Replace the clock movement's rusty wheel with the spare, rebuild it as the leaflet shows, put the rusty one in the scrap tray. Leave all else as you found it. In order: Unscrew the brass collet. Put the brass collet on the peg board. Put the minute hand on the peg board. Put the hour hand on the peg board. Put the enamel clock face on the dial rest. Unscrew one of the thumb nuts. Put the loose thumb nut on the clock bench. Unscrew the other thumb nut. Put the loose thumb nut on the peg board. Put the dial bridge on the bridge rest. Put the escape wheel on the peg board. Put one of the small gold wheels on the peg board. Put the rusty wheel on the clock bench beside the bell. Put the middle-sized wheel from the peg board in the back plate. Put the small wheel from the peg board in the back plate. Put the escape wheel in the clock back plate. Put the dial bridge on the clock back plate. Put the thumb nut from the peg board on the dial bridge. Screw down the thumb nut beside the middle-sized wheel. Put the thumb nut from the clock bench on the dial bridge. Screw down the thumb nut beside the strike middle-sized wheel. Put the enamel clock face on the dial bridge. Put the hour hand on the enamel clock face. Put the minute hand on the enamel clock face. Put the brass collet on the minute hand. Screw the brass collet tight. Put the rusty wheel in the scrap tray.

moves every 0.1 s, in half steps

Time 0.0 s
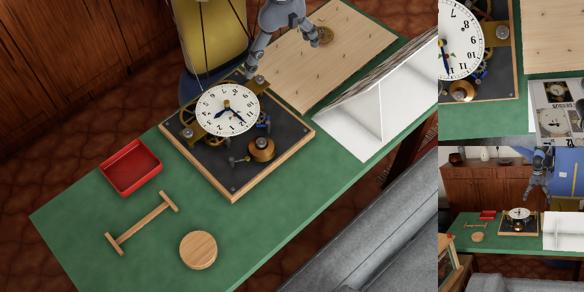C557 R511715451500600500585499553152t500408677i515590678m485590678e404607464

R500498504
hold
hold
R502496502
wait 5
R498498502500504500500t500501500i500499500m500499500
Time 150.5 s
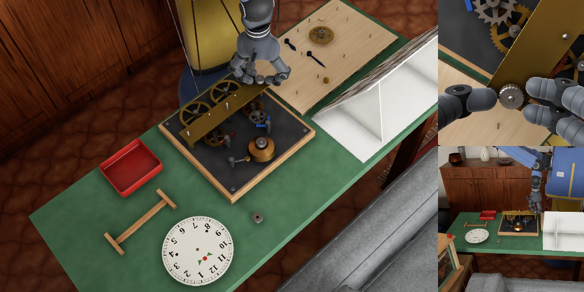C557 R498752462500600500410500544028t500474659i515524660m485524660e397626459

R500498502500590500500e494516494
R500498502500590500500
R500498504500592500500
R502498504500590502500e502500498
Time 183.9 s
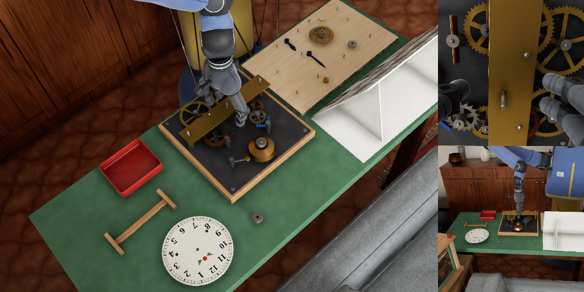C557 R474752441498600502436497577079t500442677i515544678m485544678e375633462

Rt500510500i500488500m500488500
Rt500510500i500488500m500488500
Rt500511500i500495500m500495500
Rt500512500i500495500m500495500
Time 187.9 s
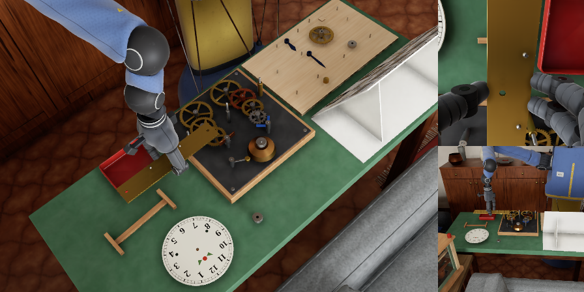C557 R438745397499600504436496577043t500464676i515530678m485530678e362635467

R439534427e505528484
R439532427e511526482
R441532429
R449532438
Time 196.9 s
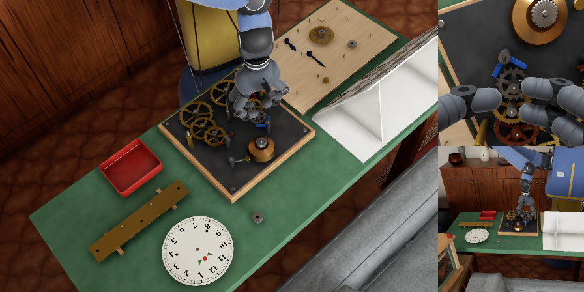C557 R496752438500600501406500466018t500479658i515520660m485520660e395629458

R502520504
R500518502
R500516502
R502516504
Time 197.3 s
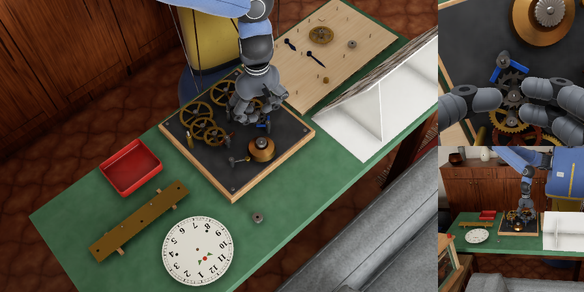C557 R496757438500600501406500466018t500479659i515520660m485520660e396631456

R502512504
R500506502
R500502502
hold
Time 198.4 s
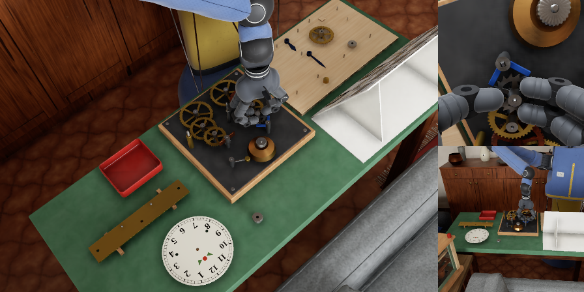C557 R496759438500600500406500466013t500482659i515517660m485517660e396633455

Rt500504500i500495500m500495500
Rt500503500i500495500m500495500
Rt500503500i500495500m500495500
Rt500504500i500495500m500495500
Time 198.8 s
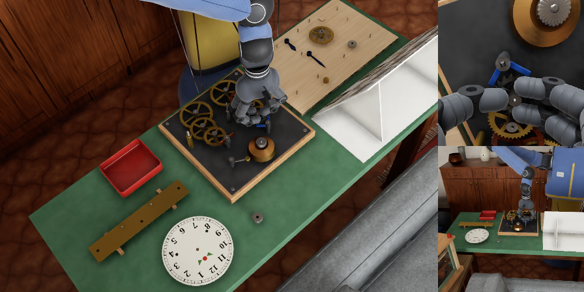C557 R496759438500600500406500466003t500486659i515512660m485512660e396633455

Rt500504500i500495500m500495500
Rt500500499i500500499m500500499
Rt500500498i500500499m500500499
Rt500502498i500498499m500498499
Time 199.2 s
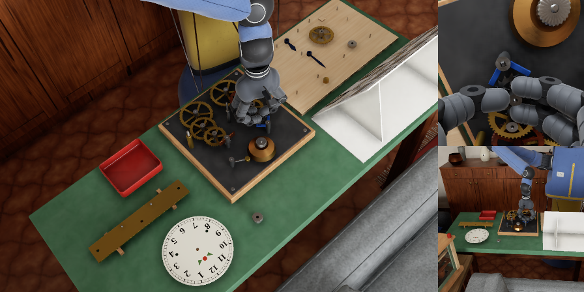C557 R496759438500600500406500466001t500487659i515510660m485510660e396633455

Rt500503499
hold
hold
hold
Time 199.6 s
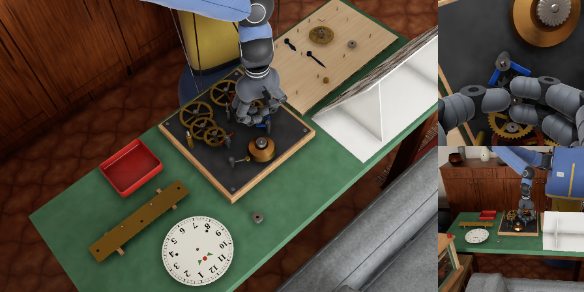C557 R496759438500600500406500466000t500488658i515508660m485509660e396633455

R500488502
R500478502
R502472504e498488506
R502474504e498488506
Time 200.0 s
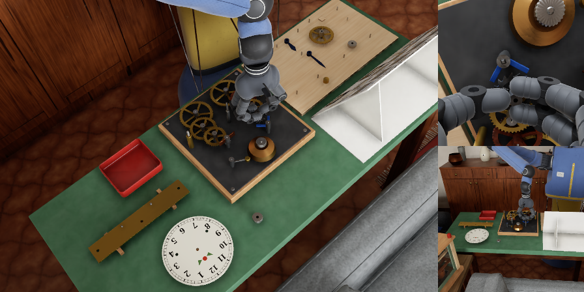C557 R496755438500600500406500466000t500488659i515508660m485510660e396631456

R502474502e498488506
R500472502
R502464506
R503460514
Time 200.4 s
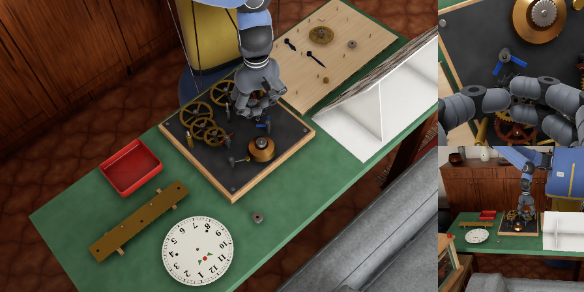C557 R496749438500600500406500466000t500488659i515508660m485510660e395627458

R506460538
R511466563
R514470581e504480510
R518474593e510478510
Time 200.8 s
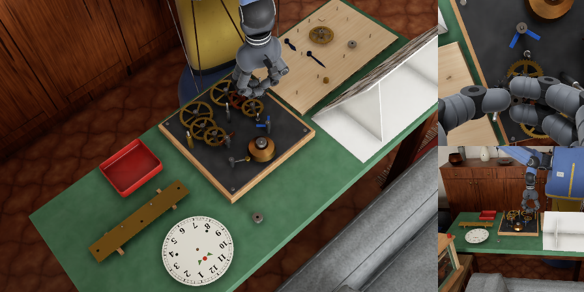C557 R497743448500600500406500466000t500488659i515508660m485510660e395622461

R518488597e514486505
R516504595e518498499
R516524589e522508491
R514540585e531518483
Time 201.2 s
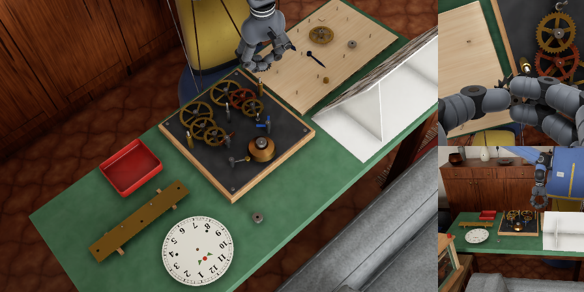C557 R501743470500600499406500466000t500488658i515508660m485510660e400620462

R514550585e539524480
R514554583e543526478
R513552577
R511548565
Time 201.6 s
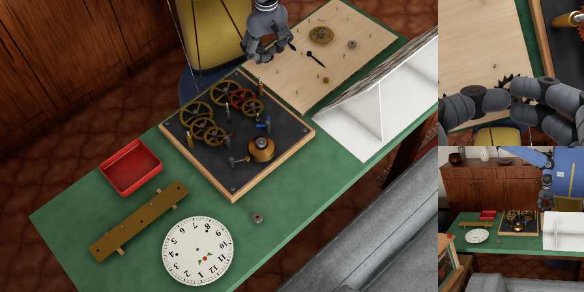C557 R504755487500600500406500466000t500488658i515508660m485510660e411624457

R506548542
R503544522
R502540510e513528487
R500534504
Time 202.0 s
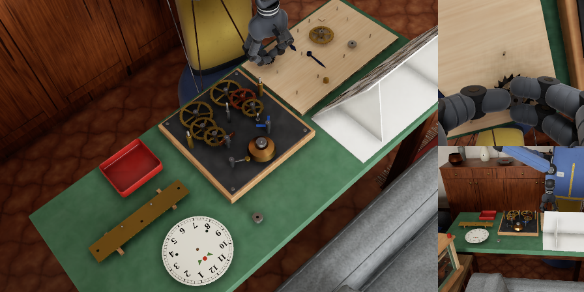C557 R505766493500600500406500466000t500488658i515508660m485510660e418630454

R502518502
R502506502
R500502502
hold
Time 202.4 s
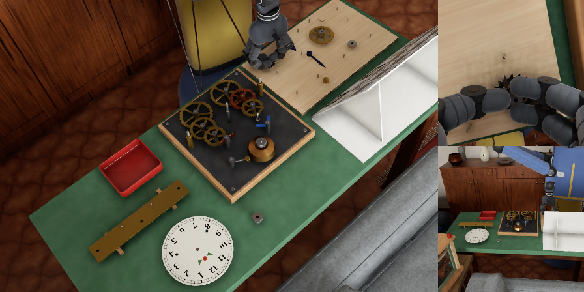C557 R505769493500600500406500466000t500488658i515508660m485510660e419633453

hold
hold
Rt500499499i500502500m500501499
Rt500495500i500508500m500506500
Rt500491501i500511501m500509500
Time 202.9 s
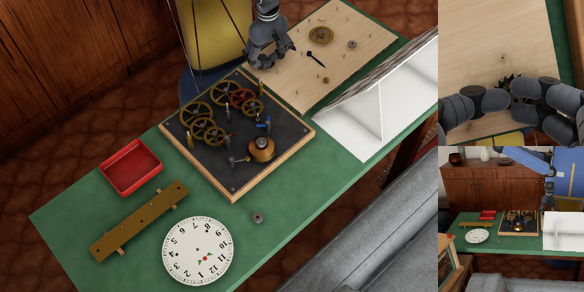C557 R505769493500600500406500466001t500487658i515510660m485511660e419633453

Rt500492500i500510500m500509500
Rt500495500
hold
Ri500501500
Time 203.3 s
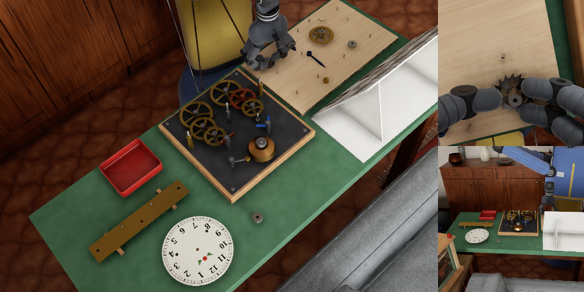C557 R505769493500600500406500466018t500479658i515520660m485520660e419633453

hold
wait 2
R502482504
R502466502
R500458498
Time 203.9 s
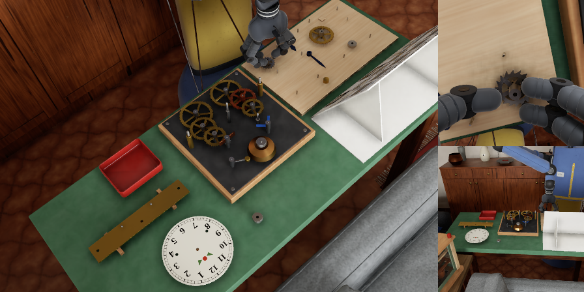C557 R505764493500600500406500466018t500479658i515520660m485520660e418631454

R497454488
R492450466e453474516
R486446443500498500500
R481442429
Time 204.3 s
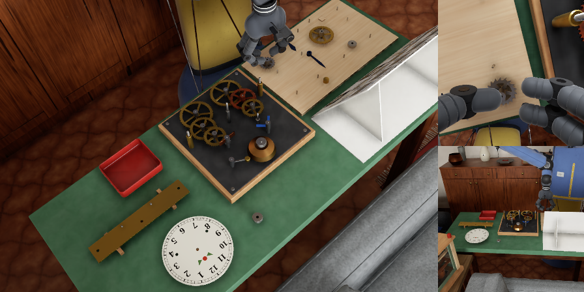C557 R503753483501600500406501465018t500479658i515520660m485520660e408625457

R479442425
R483450429
R485462433498498502500e465488514
R485482431e474498507
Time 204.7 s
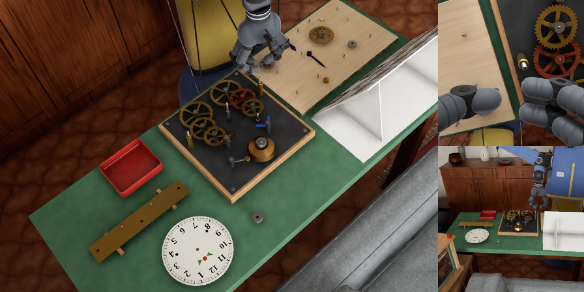C557 R499744469501600501407501464018t500479658i515520660m485520660e396622461

R481502427e476512499
R479522425e480526489
R479534425498498500500e485532485
R485534441e491528488
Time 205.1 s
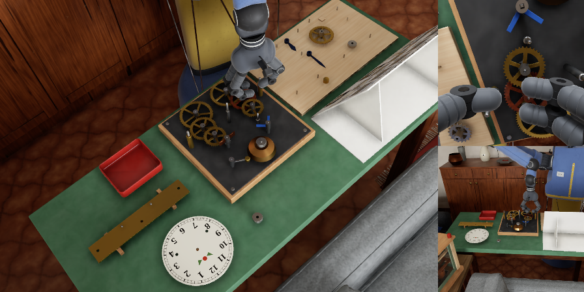C557 R494748452500600501407501464018t500479658i515520660m485520660e392626460

R490528464
R497512484
R500502498
hold
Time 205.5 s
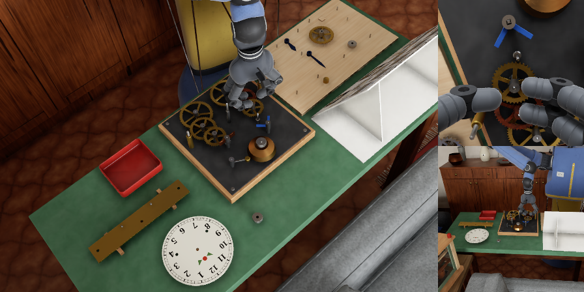C557 R493752447500600500407501463018t500479658i515520660m485520660e391629459

hold
R500506502
R500516502
R502520502
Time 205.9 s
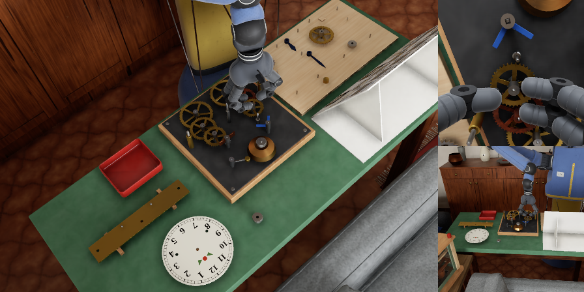C557 R493755446500600500407500463018t500479658i515520660m485520660e392630458

R502518502
R502518502
R502516504
R502510504
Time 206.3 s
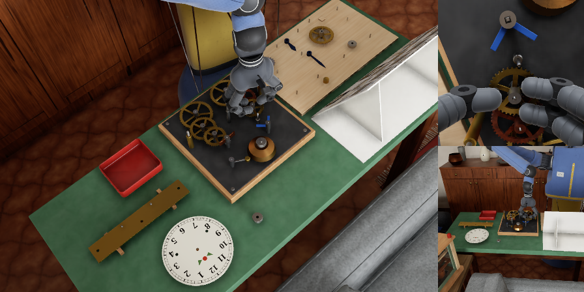C557 R493759447500600500407500463018t500479658i515520660m485520660e393632456

R502504502
R502502502
hold
R500500502
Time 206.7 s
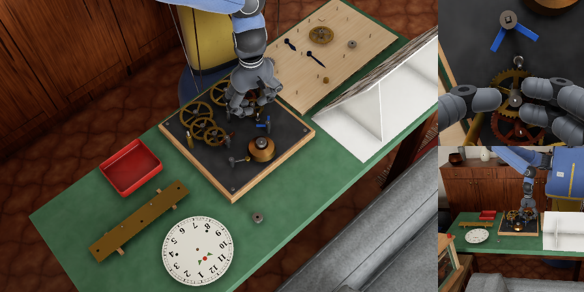C557 R493760446500600500407500463018t500479658i515520660m485520660e393633456

hold
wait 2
Rt500505500i500495500m500495500
hold
Rt500505500m500495500
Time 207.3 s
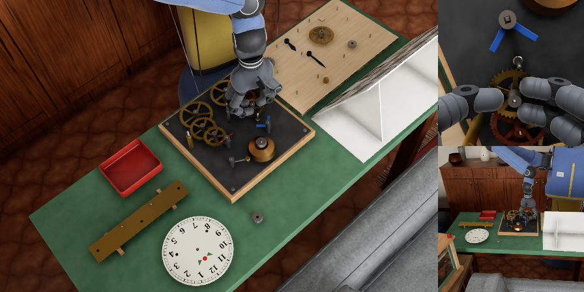C557 R493761446500600500407500463014t500481658i515518660m485518660e393633456

Rt500504500i500495500m500495500
Ri500495500m500495500
Rt500503500m500495500
Rt500504500i500495500m500495500
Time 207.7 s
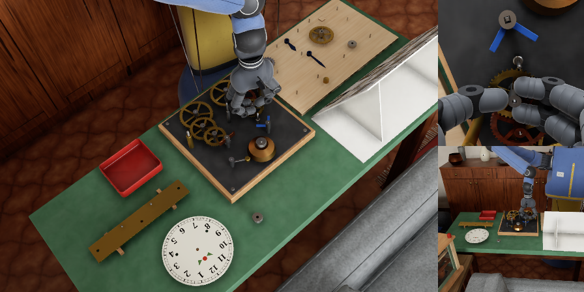C557 R493761446500600500407500463004t500486659i515512660m485512660e393633456

Rt500501500i500495500m500499500
Rt500500499i500500499m500499499
Ri500501499
Rt500502499i500500499m500497499
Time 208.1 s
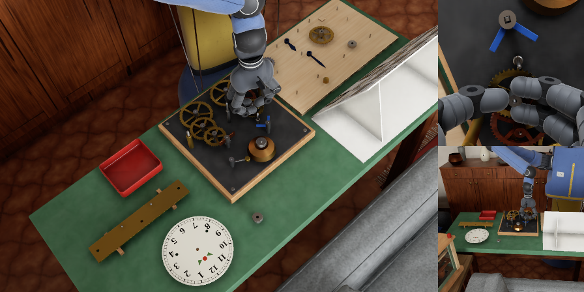C557 R493761446500600500407500463001t500486658i515509659m485511660e393633456

hold
Ri500498500
hold
hold
R502486504
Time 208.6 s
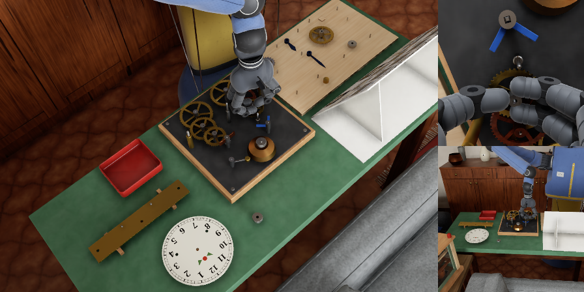C557 R493760446500600500407500463000t500487659i515508659m485510661e393633456

R502476504
R502472502
R500474502e498486508
R500472502
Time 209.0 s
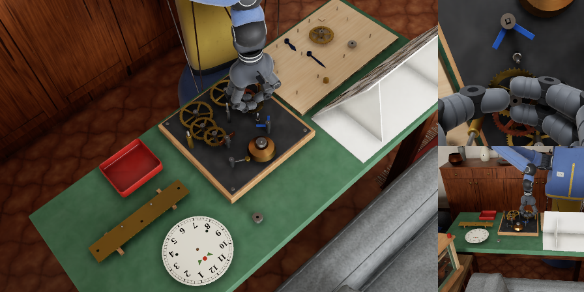C557 R493756446501600500407501463000t500487659i515508659m485510661e392630458

R502470504
R506462506t500502499
R511452513
R529450531
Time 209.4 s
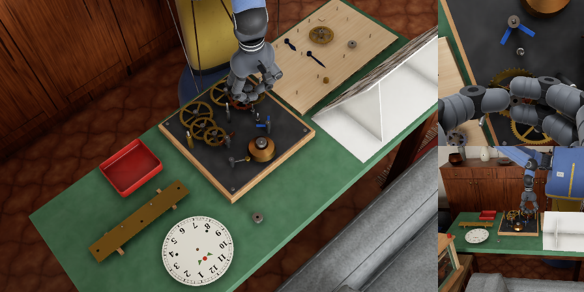C557 R494746448501600500407501463000t500487658i515508659m485510661e391626460

R548456550e540472506
R555472561e550476502
R555490561e552490496
R548512554e550504490
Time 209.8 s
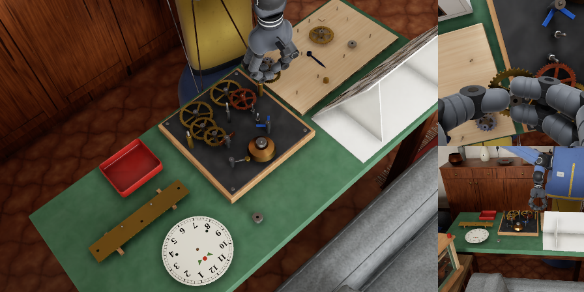C557 R506742461500600500407500463000t500487658i515508659m485510661e402621461

R544528550
R548542554
R553554558
R554556556
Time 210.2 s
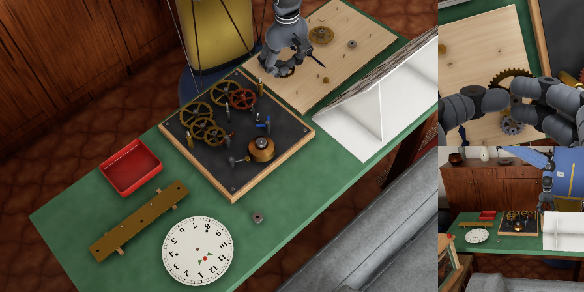C557 R517753472500600500407500463000t500487658i515508659m485510661e416624457

R544554552e563532483
R528550535e545528486
R515544519
R506540508
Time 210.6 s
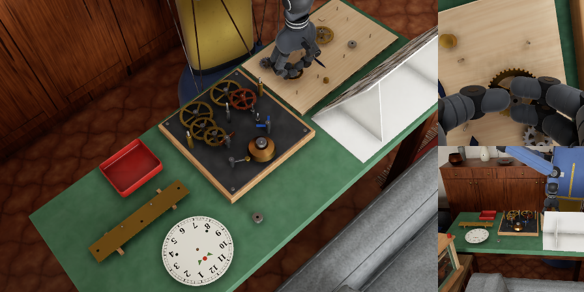C557 R522763478500600500407500463000t500487658i515508659m485510661e428630454

R502534504
R500520502
R500508502500500500500
hold
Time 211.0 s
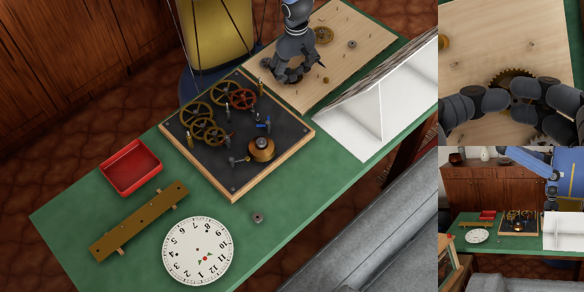C557 R523769478500600500407500463000t500487658i515508659m485510661e430634452

R502500502
hold
hold
hold
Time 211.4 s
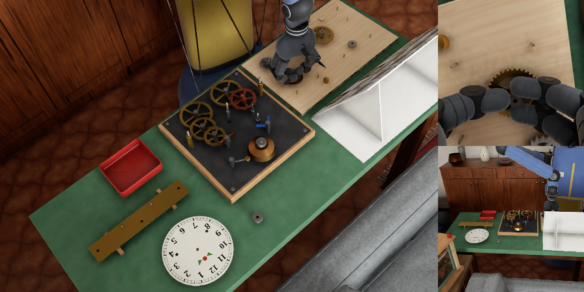C557 R523769478500600500407500463000t500487658i515508659m485510660e430635452

Rt500501499i500501500m500499499
Rt500497500i500505501m500503500
Rt500493500i500509500m500508499
Rt500492501i500510501m500509500
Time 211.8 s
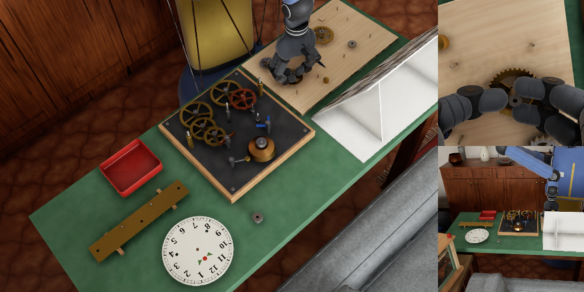C557 R523769478500600500407500463008t500483658i515514660m485514660e430635452

Rt500494500i500508500m500508500
R500496504
Rm500502500
hold
R502498502
hold
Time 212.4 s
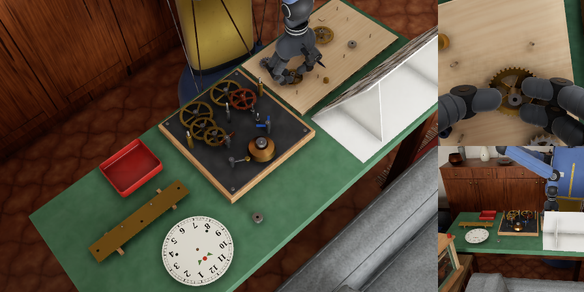C557 R523769478500600500407500463018t500479658i515520660m485520660e430634452

hold
R500482502
R500466502
R496456500500498500500
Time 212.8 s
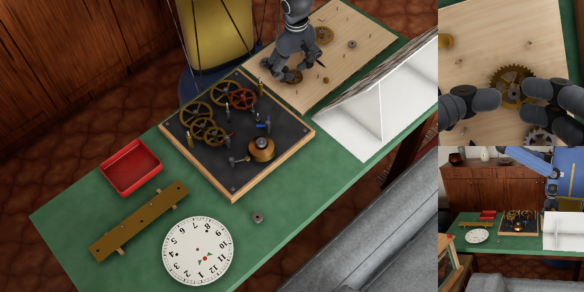C557 R522765478500600500407500463018t500479658i515520660m485520660e428633453

R488450493500494500500e471470515
R471440483500484500500
R453434472500472500500
R443436468500468500500
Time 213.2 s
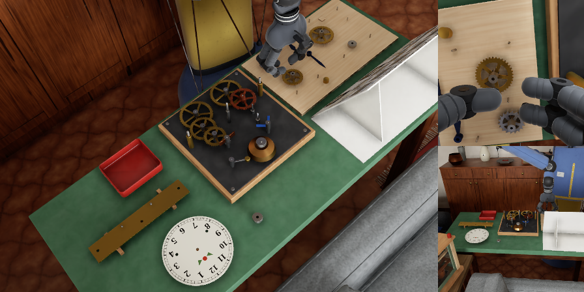C557 R514751473501600500414501449018t500479658i515520660m485520660e417625457

R441446467500468502500
R441464465500470502500e431482519
R438480463500470502500e431490517
R428490459500462502500e423502515
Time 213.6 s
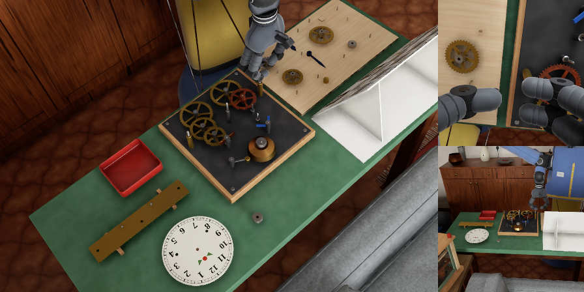C557 R500745465501600500429501430018t500479658i515520660m485520660e400620461

R422492455500456502500e419508514
R434494461500462500500e431508513
R451498472498472500500
R473516485498486502500
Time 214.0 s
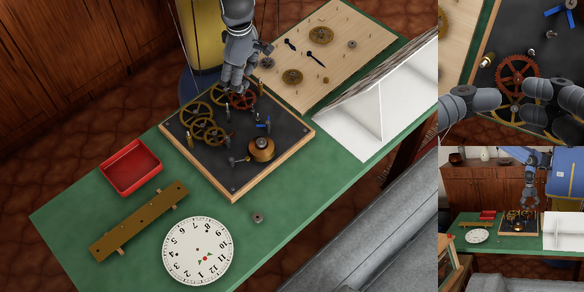C557 R487745457501600500449501414018t500479658i515520660m485520660e385622464

R490536496
R498542500500500502500
R500538502
R500520504
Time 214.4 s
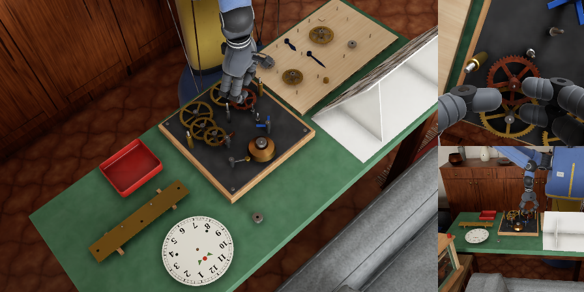C557 R486753456500600501450501413018t500479658i515520660m485520660e386626461

hold
R502496502
R502498502
hold
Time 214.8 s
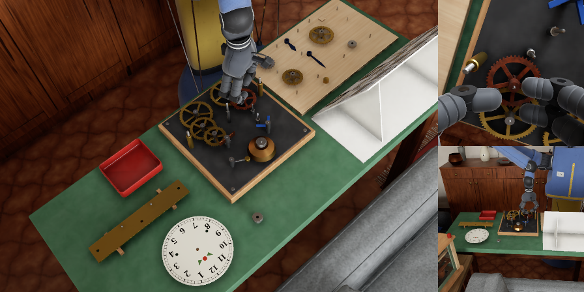C557 R486754456500600500450500414018t500479658i515520660m485520660e386627461

hold
R502506502
R502514502
R502518502e502510494
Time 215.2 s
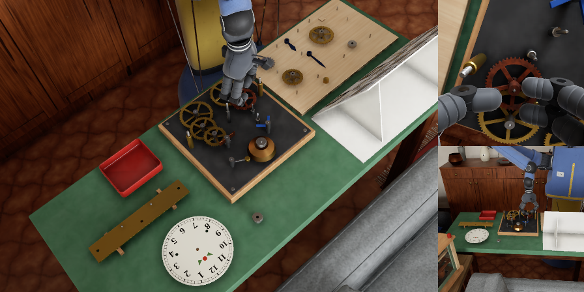C557 R486756456500600501450501414018t500479658i515520660m485520660e386628460

R502520502
R502518504
R502516504
R502510502
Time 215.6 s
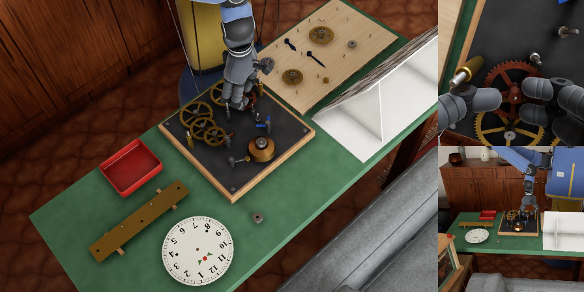C557 R486761456500600501450500414018t500479658i515520660m485520660e388630459

R502506502
hold
R502500502
hold
hold
